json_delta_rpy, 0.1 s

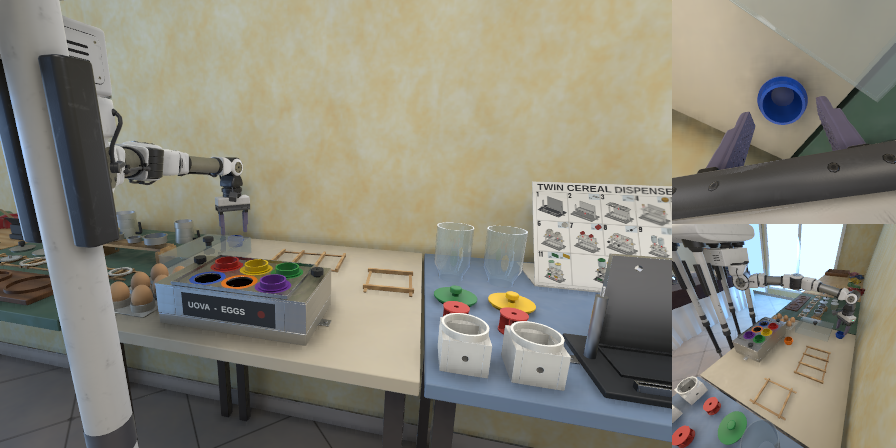R 919 146 59, 0 0 -100, -72 70 0, 68. Base. Camera -148 -496 370, 94 23 -23, 24 -97 1

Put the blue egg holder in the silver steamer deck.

{"arm": {"position": {"x": 0.0, "y": -0.3, "z": -6.5}}}
